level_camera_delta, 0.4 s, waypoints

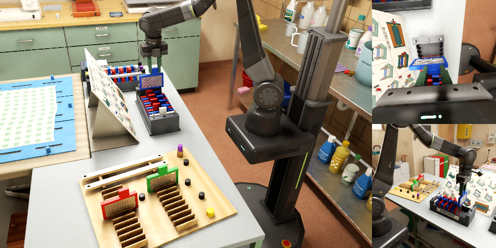R -123 590 1274, 0 100 0, 94 0 34, 29. Base. Camera 1630, 2 57 82, 100 -3 0

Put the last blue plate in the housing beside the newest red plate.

R500564500500500500471 B500500499
